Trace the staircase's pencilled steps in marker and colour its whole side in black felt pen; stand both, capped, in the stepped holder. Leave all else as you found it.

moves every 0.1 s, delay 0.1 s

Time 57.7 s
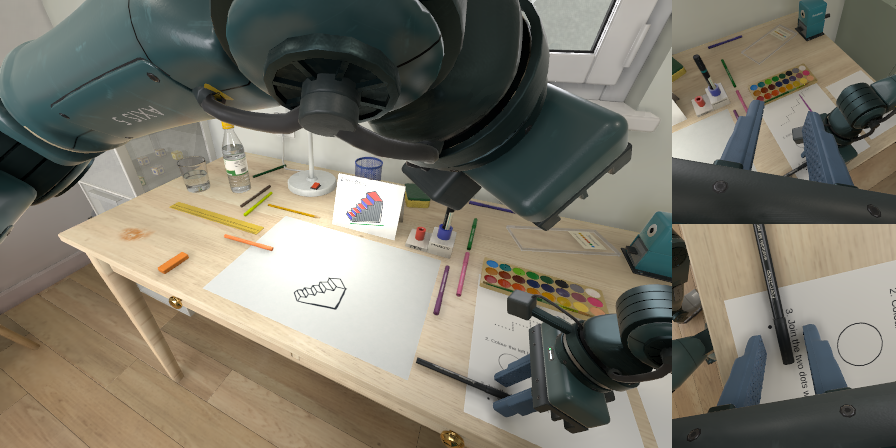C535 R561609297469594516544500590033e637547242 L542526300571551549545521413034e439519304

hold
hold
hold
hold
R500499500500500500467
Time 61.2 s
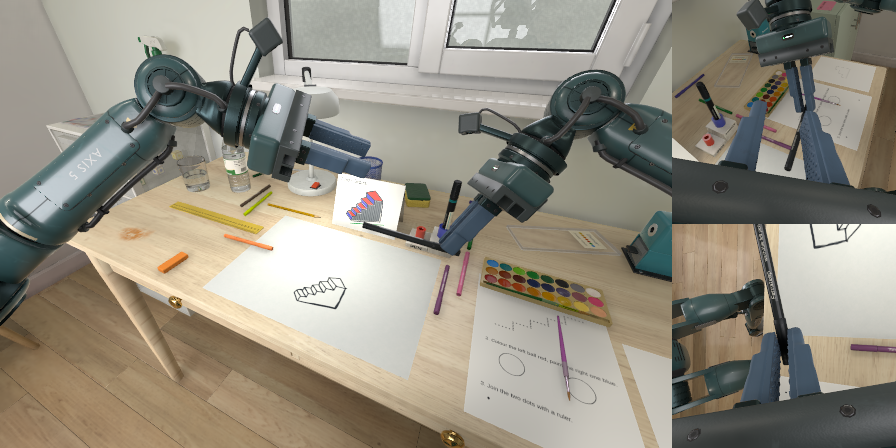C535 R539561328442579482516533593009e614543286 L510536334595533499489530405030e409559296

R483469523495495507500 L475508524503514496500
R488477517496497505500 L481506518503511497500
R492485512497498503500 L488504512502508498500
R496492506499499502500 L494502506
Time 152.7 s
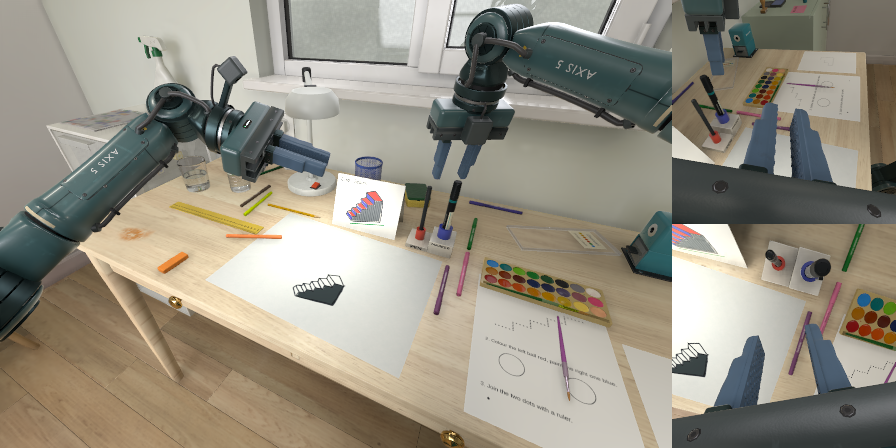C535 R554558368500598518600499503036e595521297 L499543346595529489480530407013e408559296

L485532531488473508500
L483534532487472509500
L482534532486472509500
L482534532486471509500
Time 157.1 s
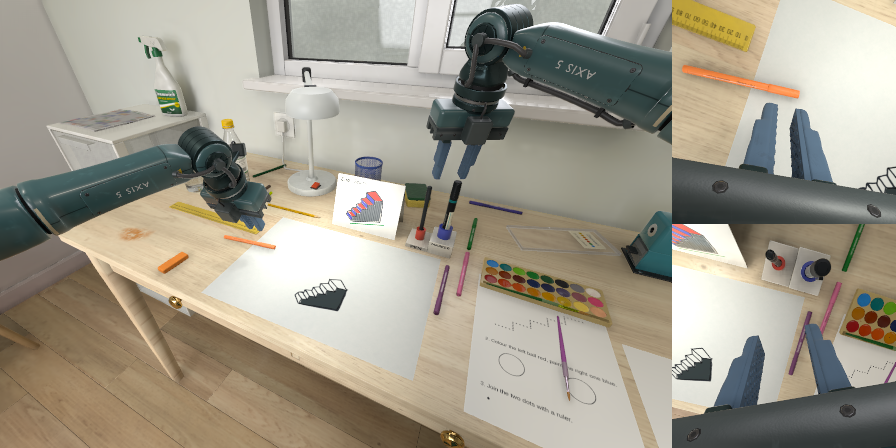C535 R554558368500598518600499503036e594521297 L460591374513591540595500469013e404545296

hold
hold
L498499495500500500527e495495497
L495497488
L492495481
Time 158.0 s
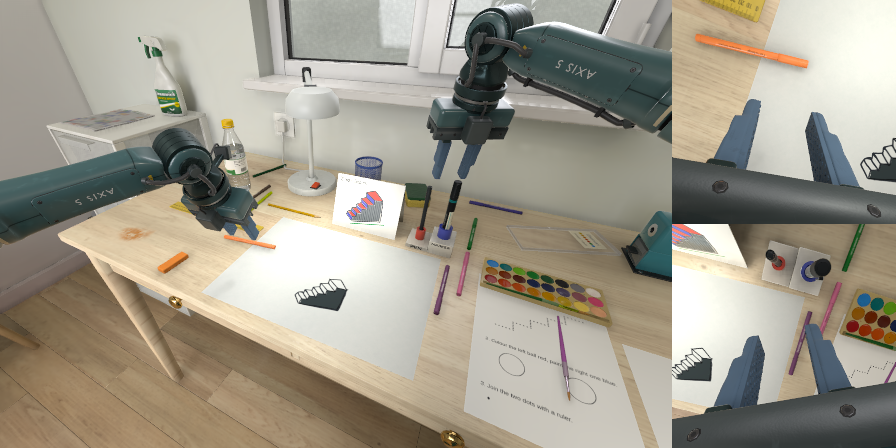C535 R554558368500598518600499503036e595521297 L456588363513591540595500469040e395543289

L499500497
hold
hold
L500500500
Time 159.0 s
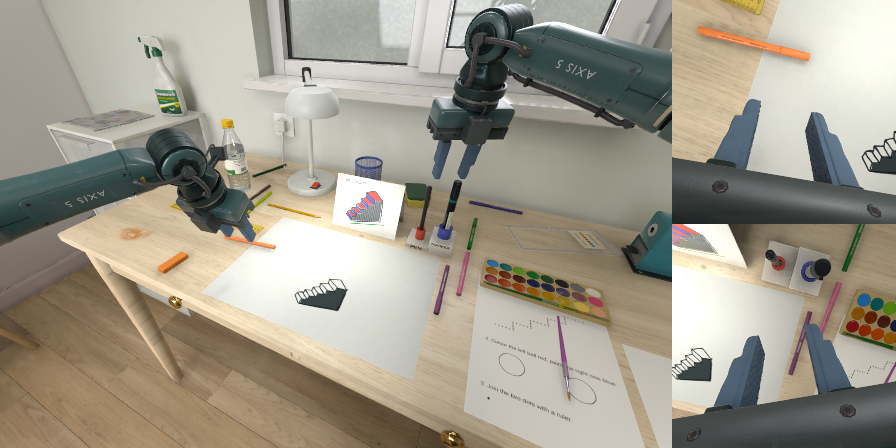C535 R554558368500598518600499503036e594521297 L456588362513591540595500469040e395543289

done
